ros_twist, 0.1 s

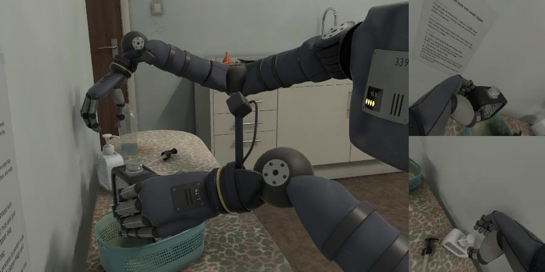R 616 -414 897, 0 -2 -100, 90 44 -1, 42, tips 15 18 124, 21 75 125, 4 75 125, -13 75 122, -27 77 109. L 548 38 887, 34 -83 -44, -93 -35 -6, 34, tips 15 -21 124, 21 -71 126, 4 -70 125, -12 -70 121, -27 -88 110. Camera 555 565 1126, -19 -94 -27, -98 20 -3

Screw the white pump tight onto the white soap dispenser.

right_twist: {linear: {x: 0.000, y: 0.000, z: 0.000}, angular: {x: 0.06, y: 0.06, z: 1.98}}
right_gripper: {position: 0.042}
right_thumb: {thumb_x: 0.000, thumb_y: 0.000, thumb_z: 0.000}
right_index: {index_x: 0.000, index_y: 0.000, index_z: 0.000}
right_middle: {middle_x: 0.000, middle_y: 0.000, middle_z: 0.000}
right_ring: {ring_x: 0.000, ring_y: 0.000, ring_z: 0.000}
right_little: {little_x: 0.000, little_y: 0.000, little_z: 0.000}
left_twist: {linear: {x: 0.000, y: 0.000, z: 0.000}, angular: {x: 0.00, y: 0.00, z: 0.00}}
left_gripper: {position: 0.019}
left_thumb: {thumb_x: 0.000, thumb_y: 0.000, thumb_z: 0.000}
left_index: {index_x: 0.000, index_y: 0.000, index_z: 0.000}
left_middle: {middle_x: 0.000, middle_y: 0.000, middle_z: 0.000}
left_ring: {ring_x: 0.000, ring_y: 0.000, ring_z: 0.000}
left_little: {little_x: 0.000, little_y: 0.000, little_z: 0.000}
